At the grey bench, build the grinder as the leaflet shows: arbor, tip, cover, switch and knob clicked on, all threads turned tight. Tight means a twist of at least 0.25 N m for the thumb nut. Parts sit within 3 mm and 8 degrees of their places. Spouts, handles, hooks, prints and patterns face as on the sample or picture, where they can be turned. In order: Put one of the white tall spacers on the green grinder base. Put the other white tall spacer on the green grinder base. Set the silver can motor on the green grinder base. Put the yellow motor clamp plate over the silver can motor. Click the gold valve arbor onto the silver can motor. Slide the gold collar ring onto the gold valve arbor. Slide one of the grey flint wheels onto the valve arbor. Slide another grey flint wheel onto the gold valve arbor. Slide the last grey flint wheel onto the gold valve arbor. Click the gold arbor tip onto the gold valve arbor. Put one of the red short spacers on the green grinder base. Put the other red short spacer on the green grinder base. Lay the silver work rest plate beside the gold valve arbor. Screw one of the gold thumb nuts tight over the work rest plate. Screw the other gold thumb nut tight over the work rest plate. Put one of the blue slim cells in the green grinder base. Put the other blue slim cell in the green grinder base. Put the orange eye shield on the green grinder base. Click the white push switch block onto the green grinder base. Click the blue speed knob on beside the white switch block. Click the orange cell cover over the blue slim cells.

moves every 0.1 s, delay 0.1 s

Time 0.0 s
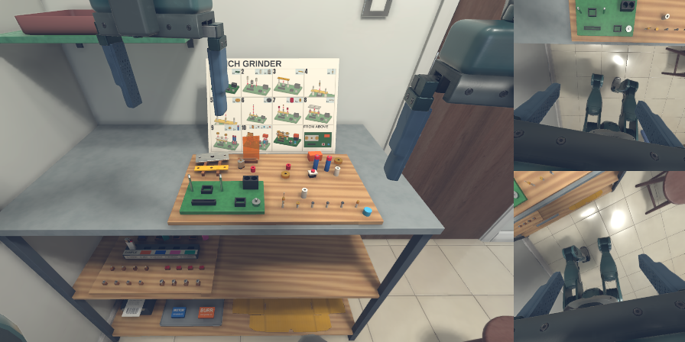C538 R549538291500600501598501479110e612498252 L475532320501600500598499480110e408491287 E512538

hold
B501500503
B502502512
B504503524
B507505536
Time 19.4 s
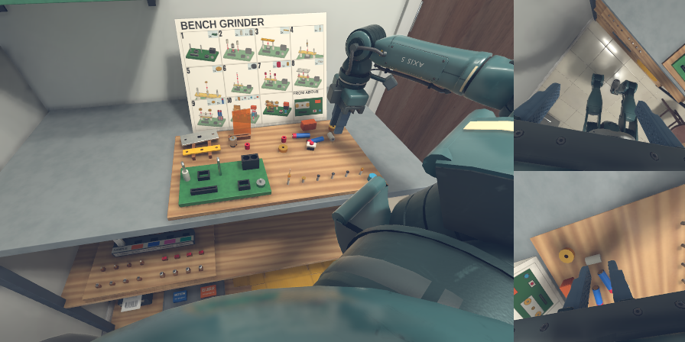C546 R555596382497600504510505401027e600541318 L410528264501600501576499565110e395488192 E460546

R501500501505487500500
R500500501507485499500
R500501501508484499500
R501502501508483498500
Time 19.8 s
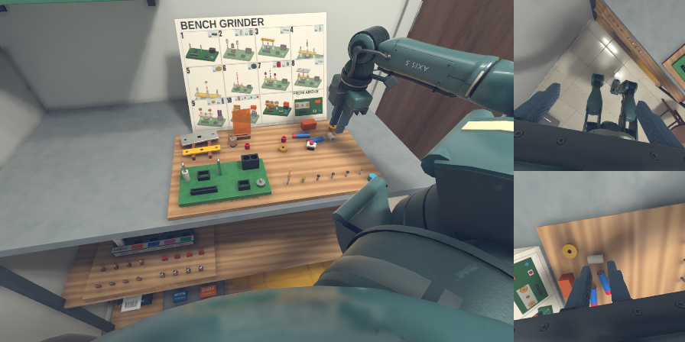C546 R555596382496599511527512404024e602542315 L410528264501600501576499565110e395488191 E460546

R501501501507483498500
R500501501507484498500
R500501501508484497500
R500501501508483496500
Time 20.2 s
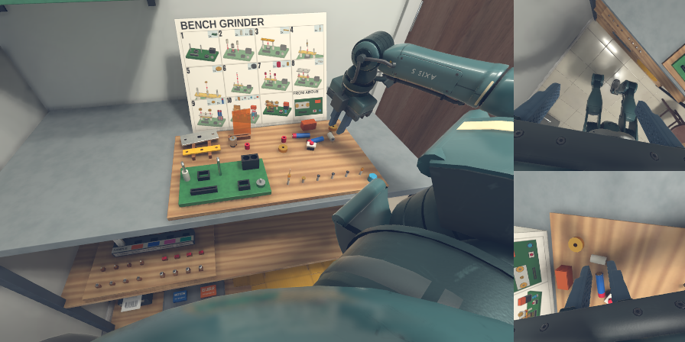C546 R556597383495598521551520416024e604543312 L410528264501600500576499565110e395488191 E460546

R501501501508484496500e505506491
R501502501508484496500
R500502501508484496500
R500502500507484495500
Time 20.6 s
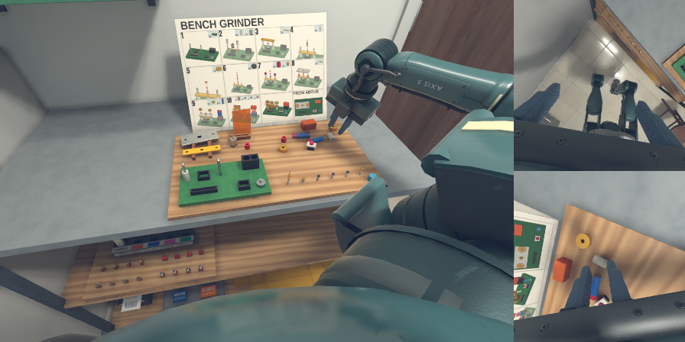C546 R556597383495595532571526434024e607545308 L410529264501600501576499565110e395488191 E460546

R500501500507484495500
R501501501508485494500
R501501501508485494500e504505491
R500502500508485493500
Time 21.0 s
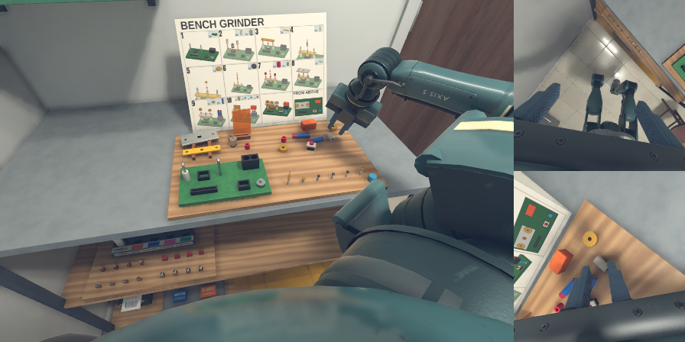C546 R556598384494591541586525456024e609546304 L410529264501600500576499565110e395488191 E460546

R500502500508485493500
R500502500508485493500
R500501500508485493500
R500501500508486492500
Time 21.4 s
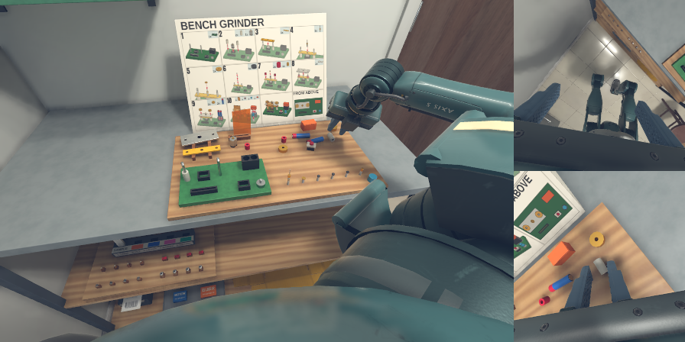C546 R556599384493586550596519480024e611547300 L410529264501600500576499565110e395488191 E460546

R500502500508486491500
R500502501508487491500e503502493
R500501500507488492500
R500501500506491494500
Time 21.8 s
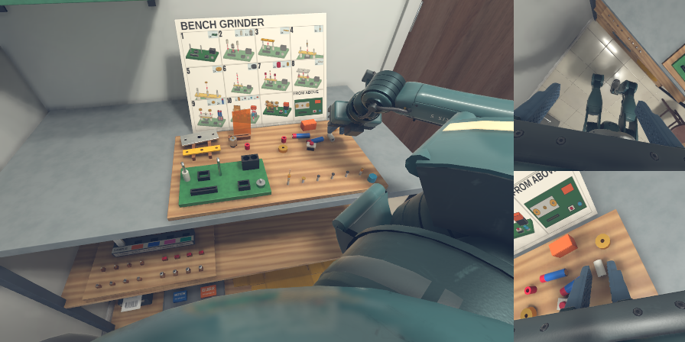C546 R556600384493581558600507502024e612547297 L410529264501600500576499565110e395488191 E460546

R500501500504493496500
R500502500502496498500
R501503500501499499500
hold
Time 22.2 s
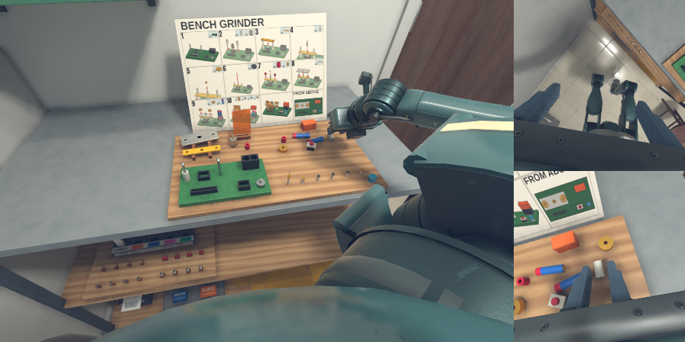C546 R556600384491578562599500514024e613547295 L410529264501600501576499565110e395488191 E460546

hold
hold
R499502499
R499506499499500499500
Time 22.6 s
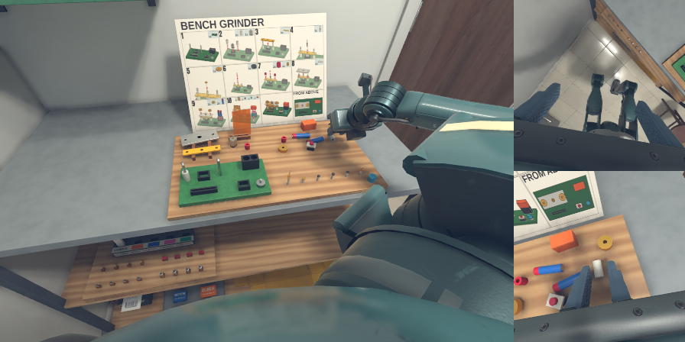C546 R556601384492577563599500513024e613547295 L410529264501600501576499565110e395488191 E460546

R500511499
R500514499
R500511499
R500505500
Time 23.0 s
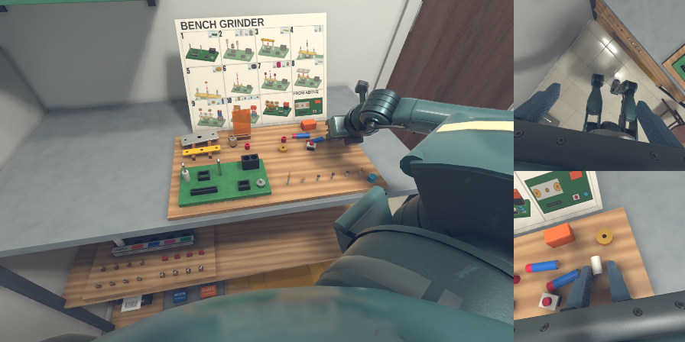C546 R556605383492578562599499514024e612547296 L410529264501600501576499565110e395488191 E460546

hold
hold
R500500500500500500476
hold
hold
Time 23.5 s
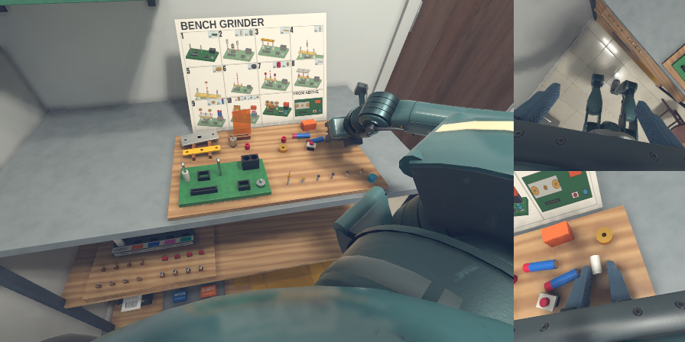C546 R556606383492578562599499514019e612547297 L410529264501600501576499565110e395488191 E460546

hold
hold
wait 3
R500496500
R500491500e501503497
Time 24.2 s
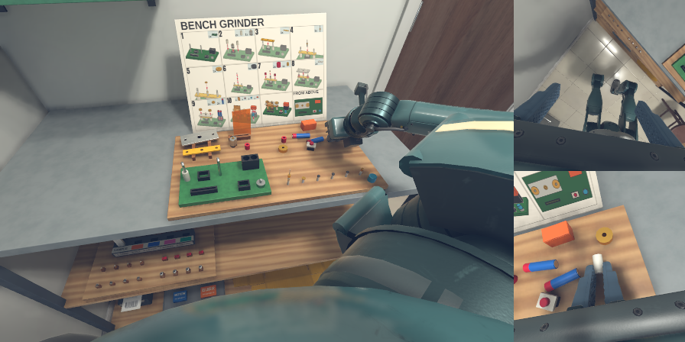C546 R556606383492578562599499514012e612547297 L410529264501600501576499565110e395488191 E460546

R499488499498501503500e501505496
R496485498495503506500
R490482496492504508500
R484481493490506510500
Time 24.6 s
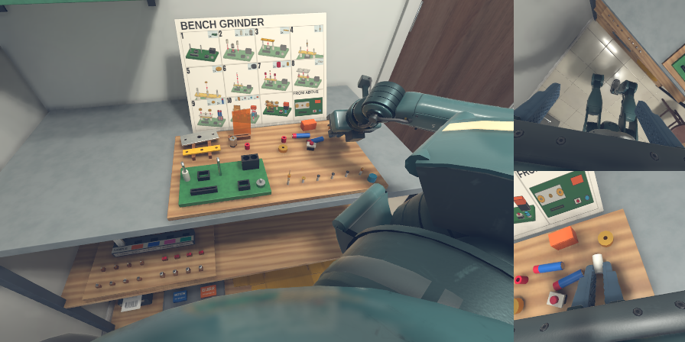C546 R555601383490580560599504511012e612548296 L410529264501600500576499565110e395488191 E460546

R479482490488507512500
R477484488488507512500
R475486488487507512500
R474488487487507511500
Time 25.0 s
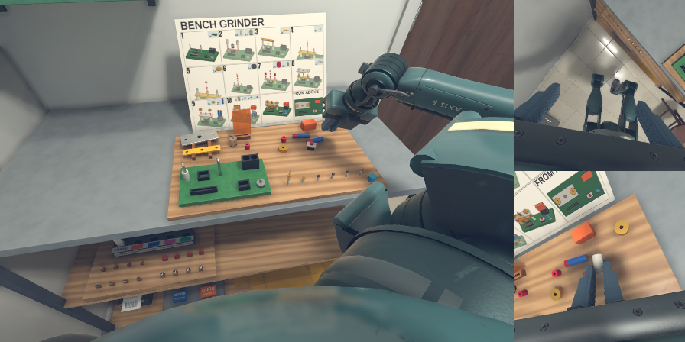C546 R547593379481586547598521500012e611547300 L410529264501600501576499565110e395488191 E460546

R474489487487507510500e493500514
R474490487487508510500
R474492487486508510500
R473493486486508510500
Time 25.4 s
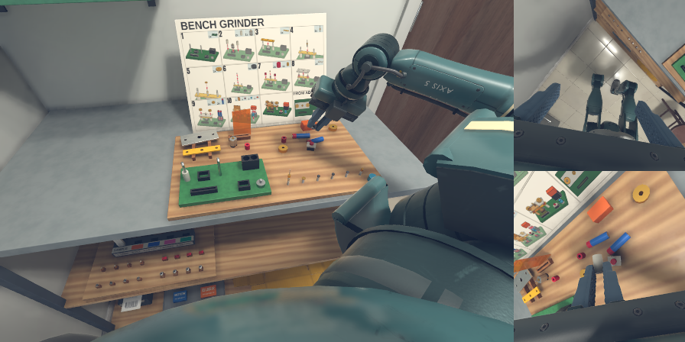C546 R536588373472590533592535483012e608546306 L410529264501600501576499565110e395488191 E460546

R473493486486508510500
R473493486485508509500
R473494487485508508500
R473494487485508508500
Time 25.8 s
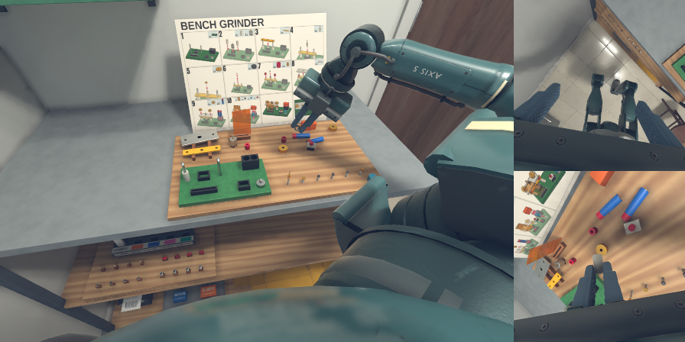C546 R524585367461591517583542464012e604543312 L410529264501600501576499565110e395488191 E460546

R473494486485507508500
R472495486485507508500
R473496486484507507500
R473497486484507506500
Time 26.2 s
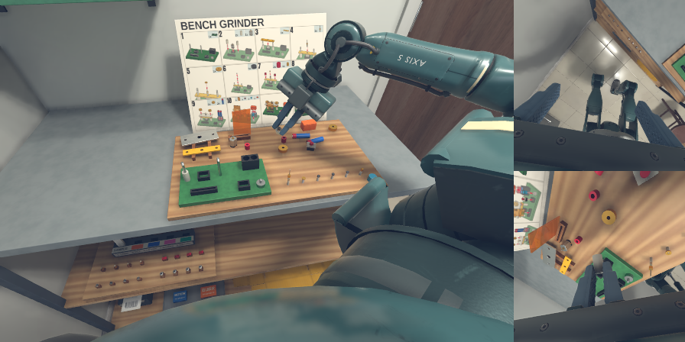C546 R512583361452588502573541445012e600541318 L410529264501600501576499565110e395488191 E460546

R472496486484508506500
R472497486484507506500
R473498486483507505500
R473498486483507505500
